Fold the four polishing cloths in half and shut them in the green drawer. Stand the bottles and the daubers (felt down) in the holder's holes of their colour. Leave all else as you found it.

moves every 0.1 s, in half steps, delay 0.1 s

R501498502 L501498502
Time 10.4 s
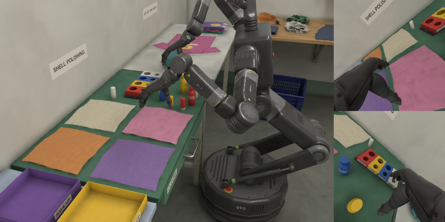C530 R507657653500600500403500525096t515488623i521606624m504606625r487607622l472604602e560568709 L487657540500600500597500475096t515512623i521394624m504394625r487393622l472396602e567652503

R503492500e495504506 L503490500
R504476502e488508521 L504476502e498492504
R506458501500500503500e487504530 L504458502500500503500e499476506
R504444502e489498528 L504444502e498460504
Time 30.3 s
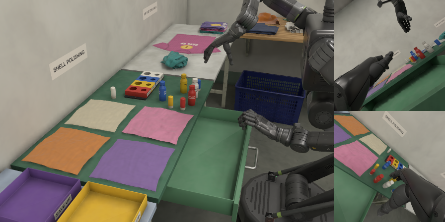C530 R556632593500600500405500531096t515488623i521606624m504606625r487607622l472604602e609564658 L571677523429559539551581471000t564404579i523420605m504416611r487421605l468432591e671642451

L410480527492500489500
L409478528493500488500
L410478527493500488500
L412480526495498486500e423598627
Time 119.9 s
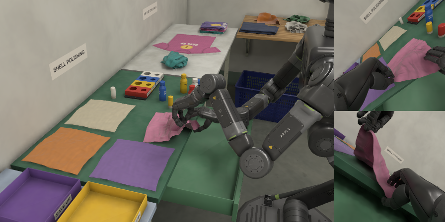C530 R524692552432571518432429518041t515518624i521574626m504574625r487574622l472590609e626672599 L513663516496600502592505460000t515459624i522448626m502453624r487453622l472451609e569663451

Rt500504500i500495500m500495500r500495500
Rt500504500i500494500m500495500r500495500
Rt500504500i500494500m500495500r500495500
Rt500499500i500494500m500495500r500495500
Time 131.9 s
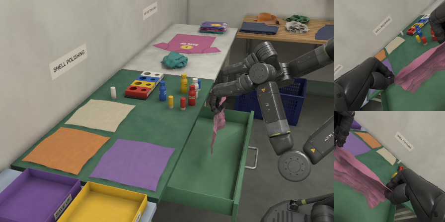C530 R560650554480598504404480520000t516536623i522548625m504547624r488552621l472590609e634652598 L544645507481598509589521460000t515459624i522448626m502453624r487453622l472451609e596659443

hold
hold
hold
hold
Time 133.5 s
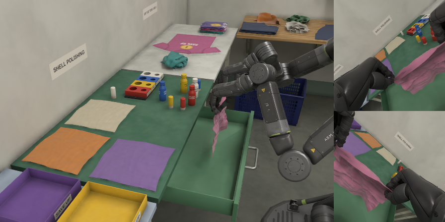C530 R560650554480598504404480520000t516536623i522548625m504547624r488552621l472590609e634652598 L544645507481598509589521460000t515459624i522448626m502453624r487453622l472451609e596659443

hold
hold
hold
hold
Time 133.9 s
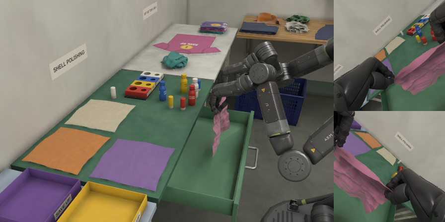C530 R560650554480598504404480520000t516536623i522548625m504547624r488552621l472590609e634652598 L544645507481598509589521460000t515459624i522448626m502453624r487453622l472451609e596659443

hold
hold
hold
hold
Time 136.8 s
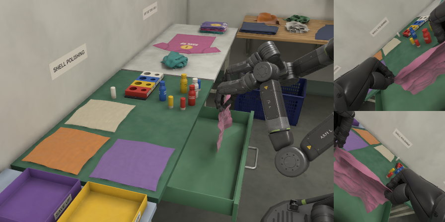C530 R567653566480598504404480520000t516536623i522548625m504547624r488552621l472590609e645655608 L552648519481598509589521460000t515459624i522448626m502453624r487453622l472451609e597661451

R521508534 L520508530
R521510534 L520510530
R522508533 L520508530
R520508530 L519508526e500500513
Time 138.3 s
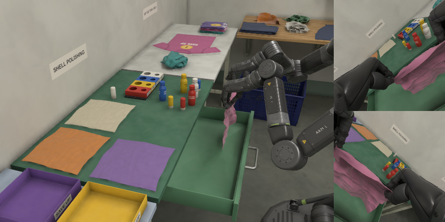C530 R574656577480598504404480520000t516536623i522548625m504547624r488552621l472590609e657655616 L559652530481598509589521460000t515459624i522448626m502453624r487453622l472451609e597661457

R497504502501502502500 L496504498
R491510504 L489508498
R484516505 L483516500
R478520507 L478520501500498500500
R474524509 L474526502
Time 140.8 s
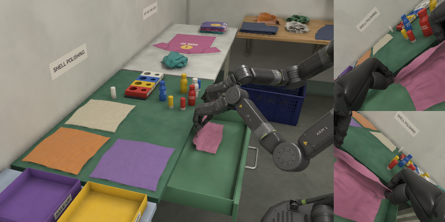C530 R547687586480598504404480521000t516536623i522548625m504547624r488552621l472590609e652659607 L532683539481598509590521461000t515459624i522448626m502453624r487453622l472451609e599663458

R491514504 L489512498
R495506504501500502500
R500502503 L496500495
hold
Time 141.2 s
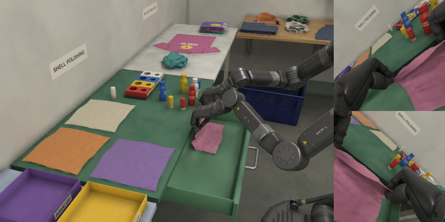C530 R545690587480598504405479521000t516536623i522548625m504547624r488552621l472590609e652659607 L530686539481598509590521461000t515459624i522448626m502453624r487453622l472451609e599663458

hold
R506504501501500502500 L502502493500500503500
R508508501 L507508492e502502489
R513514500502500503500 L511514492501500504500
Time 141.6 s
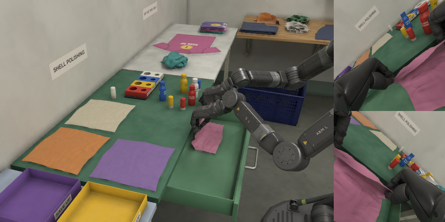C530 R545691587479598504405479521000t516536623i522548625m504547624r488552621l472590609e652660606 L531686539480598509589522461000t515459624i522448626m502453624r487453622l472451609e600664457

R513516500504500505500 L516518491
R516520501502500506500 L519522488501500504500
R517522500502500506500 L519524488502498506500
R518522501502500506500 L520524490502498506500
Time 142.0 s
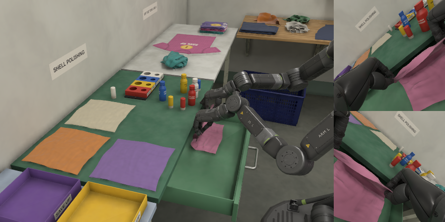C530 R547694586476597505405475521000t516536623i522548625m504547624r488552621l472590609e656662606 L534690538477597510589525461000t515459624i522448626m502453624r487453622l472451609e603666455

R519522498504500505500e524508505 L522524489500500507500
R520522500502500506500 L522524489500500507500
R520524497502500506500 L520526487
R520526500 L519526488501500504500
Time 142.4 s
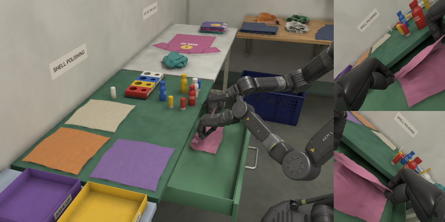C530 R550697586471596506407471520000t516536623i522548625m504547624r488552621l472594607e660664606 L538695537474596511588529461000t515458624i522448626m502453624r487453622l472451609e608669452

R520530500502500503500l500498501 L519526488501500504500
R523532500501502502500l500498501 L519528488502500506500
R524536499500502503500l500498501 L519528488502498506500
R524536499500502503500l500498501 L517528490502498506500
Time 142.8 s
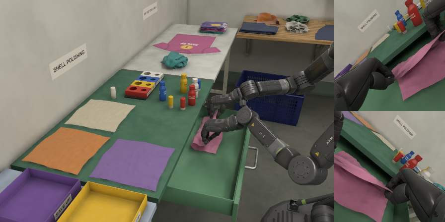C530 R553702585469595507407468520000t516536623i522548625m504547624r488552621l472597606e665666605 L542700536471595513587532462000t515458624i522448626m502453624r487453622l472451609e612672450

R517524502l500499500 L516528491
R517524502502500506500 L514528489501500504500
R514524502502500506500l500498501 L513530490499500506500
R514524502502500506500l500498501 L510528490499500506500
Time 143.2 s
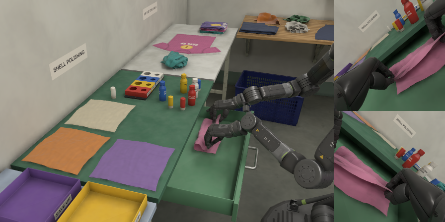C530 R556707585465594507409465520000t516536623i522548625m504547624r488552621l472593608e669669603 L545706535468594514586535462000t515458624i522448626m502453624r487453622l472451609e617674448

R511520504 L508524491501498504500
R508516504502500503500 L506520491e508502491
R505510504 L503516490500498503500
R505506504 L498508491
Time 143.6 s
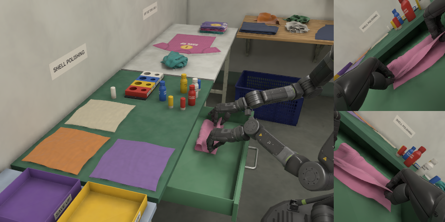C530 R557710584463593508409463520000t516536623i522548625m504547624r488552621l472592608e671670602 L547709535466593515585538463000t515458624i522448626m502453624r487453622l472451609e619675447

hold
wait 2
R505500504 L501500492
R507500502 L506500491
R508502501 L509502488
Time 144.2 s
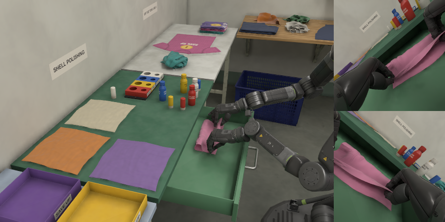C530 R557710584463593508409463520000t516536623i522548625m504547624r488552621l472592608e672670602 L547710535465593515585538463000t515458624i522448626m502453624r487453622l472451609e620675447

R507502502 L509502488
R507500502
hold
hold
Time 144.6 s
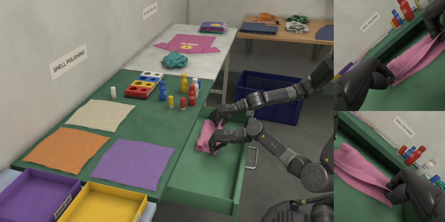C530 R558711584463593508409463520000t516536623i522548625m504547624r488552621l472592608e673670601 L549710534465593515585538463000t515458624i522448626m502453624r487453622l472451609e621676446

hold
R504500505t500506498i499496498m500502500r500504501 L500500493t505465480i496522489m502506496r500496501l499497501
R505498504t499491501i500514503m500518503r499513502 L503498490t502492495i499497499m501489501r499481503l496485503
R510496503t499474502i500534502m500535503r498531502 L504498489t500527501i500473501m500467502r499465501l498468502
R510496500501500502500t499470501i501538501m500536501r498532500 L504496492t500539501i499467500m501461502r500463499l501465499
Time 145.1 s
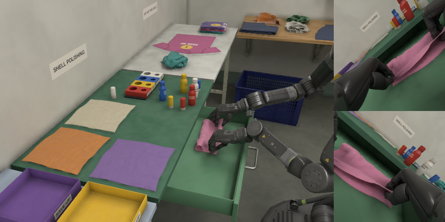C530 R559710585463593508409463520020t515527624i522560628m504564627r487566623l472592608e673670602 L549710533465593514585538463003t515459623i522441627m503441626r486435625l469435612e622676445

R509496496i499527498m500522498r499523499 L506496498t500540501i498473499m502471500r501476497l502477498
R508498497t500486499i499514497m500512498r501510499 L506496498t500520499i499484498m502485499r501489498l502487497
R508500497t500490499 L508498497i499494499m501495499r501496499l502494498
R508502497t500491499 L508498497t500504499
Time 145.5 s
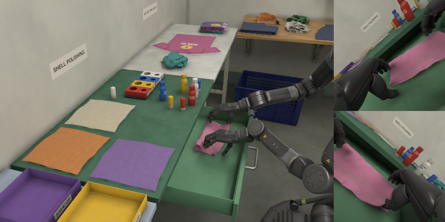C530 R560709584463592508410462520067t515507624i521588625m504589626r487589622l472592608e675670602 L550709533465593514585538463068t515494625i521411626m504411626r487411622l472410609e622676445

R508500497r501501499 L508498497t500504499
R508498497t500494500 L508496497
R506490498500500497500 L505484496500500497500t500501500
R504476499499500496500 L502472499499500496500t500499501
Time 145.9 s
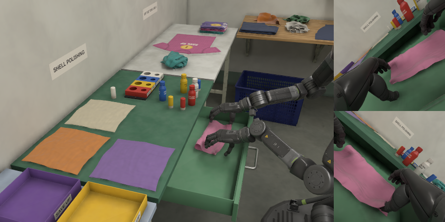C530 R562709584464593508409463520074t515501624i521589625m504589626r488590621l472592608e675670603 L552708532466593514585537463072t515498624i521411626m504411626r488410622l473408608e623676444

R502458499498500494500t500500501 L497454500497500492500
R502446499498500491500t500503500e482478529 L494446499496500491500
R497438502498500491500t500504500 L484438502496500491500t500499500
R488436504498500491500t500504500 L475438506497500492500
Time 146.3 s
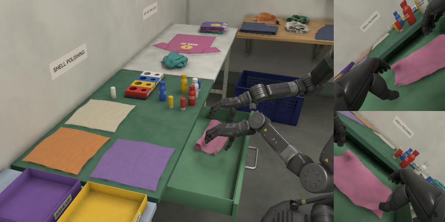C530 R562699584468595507408467520072t515502624i521589625m504589626r488590621l472592608e672667607 L551699532471595512587532462070t515496625i521411626m504411626r488410622l473408608e618674445

R484434505498500491500t500502500 L466438511498500494500
R479432506500500493500 L462438513498502494500e448476524
R476436508498500494500 L457440512498500494500e446472525
R469440508499500496500 L455442513
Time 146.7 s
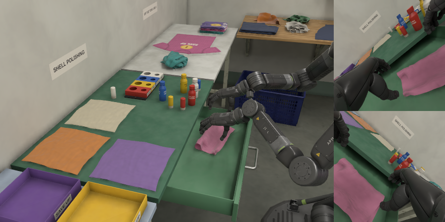C530 R558687585473596506406472521070t515504624i521589625m504589626r488590621l472592608e665663610 L544688535475596511588527461070t515496624i521411626m504411626r488410622l473408608e608670450

R463446510 L454446515499500498500
R457450512 L454450515
R457456512 L452454513500500500500
R461462512 L458462511
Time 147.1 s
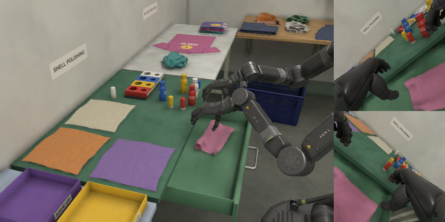C530 R550678588474596506406474521070t515504624i521589625m504589626r488590621l472592608e656659611 L534678538476597510588526461070t515496624i521411626m504411626r488410622l473408608e600664456

R472472509 L469472508
R479478506500500500500 L479478506
hold
R497494500 L497492500
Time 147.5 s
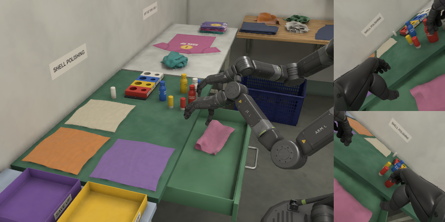C530 R545674589474597506406474521070t515504624i521589625m504589626r488590621l472592608e651656610 L529674539476597510588526461070t515496624i521411626m504411626r488410622l473408608e597661459

hold
hold
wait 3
R502496496
hold
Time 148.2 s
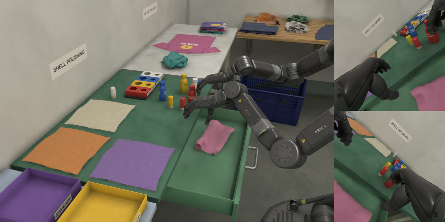C530 R546674589474596506406474521070t515504624i521589625m504589626r488590621l472592608e651656610 L529674539476597510588526461070t515496624i521411626m504411626r488410622l473408608e597661459

hold
hold
R506504495499500498500t500503500i500496500m500497500r500497500l500497501
R514510492498500494500t500505500i500494500m500495500r500494500l500495501
R525520486497500490500t500505500i500494500 L502498499
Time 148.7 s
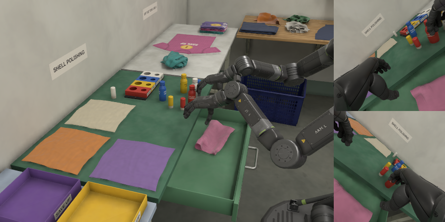C530 R547675588476597505405475521065t515507624i521586625m504587626r488587621l472589609e651657610 L529674539476597510588526461070t515496624i521411626m504411626r488410622l473408608e597661459

R530524483498502487500t500505500i500494500m500495500r500495500l500495500
R534528479496502485500t500505500i500495500m500495500r500495500l500495500
R536530478495502484500i500495500m500495500r500495500l500495500e507504500
R537532480495502484500t500504500i500495500m500495500r500495500l500495500
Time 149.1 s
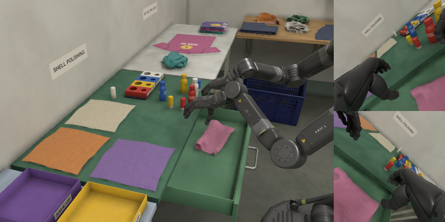C530 R553680585485599503404485523053t515512624i521579625m504581626r488581621l472582609e653658609 L529674539476597510588526461070t515496624i521411626m504411626r488410622l473408608e597661459

R537534480497502482500t500504500i500495500m500494500r500495500l500496500 L502498499
R537534480495502484500t500504500i500495500m500494500r500495500l500496500
R537532480495502484500t500504500i500495500m500494500r500495500l500495500
R538534481495502484500t500504500i500496500m500494500r500496500l500495500
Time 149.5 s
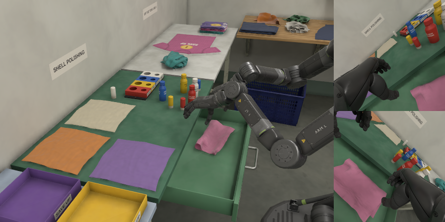C530 R560687581496600500403496524041t515517624i521573625m504574626r488575621l472577609e655660609 L529674539476597510588526461070t515496624i521411626m504411626r488410622l473408608e597661459

R538534481497500482500t500504500i500496500m500494500r500496500l500495500
R538534484498500484500t500504500i500496500m500494500r500496500l500495500
R537534482496502485500t500504500i500496500m500494500r500496500l500495500
R537536482496502485500t500505500i500496500m500494500r500496500l500495500
